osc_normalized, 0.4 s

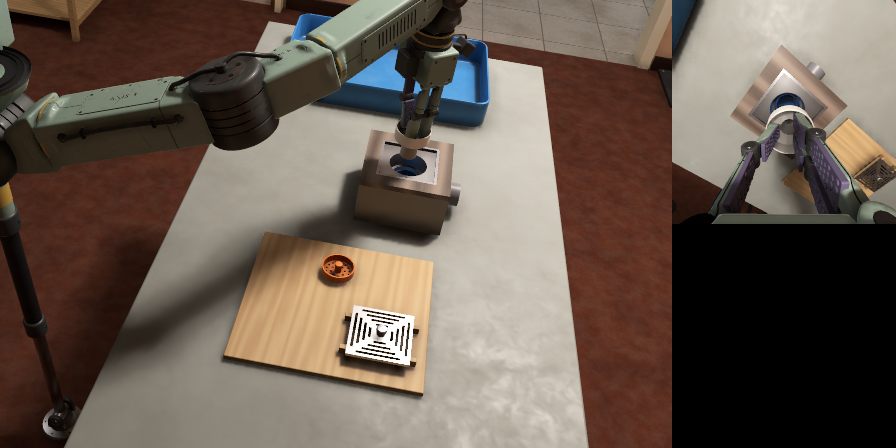R 794 269 165, -1 0 -100, 64 -77 -1, 25. Base. Camera 770 -752 834, -6 74 -67, 98 17 10

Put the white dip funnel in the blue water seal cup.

[0.011, 0.019, -0.034, 0.000, -0.003, 0.006, 0.59, 0.000, 0.000, 0.000]
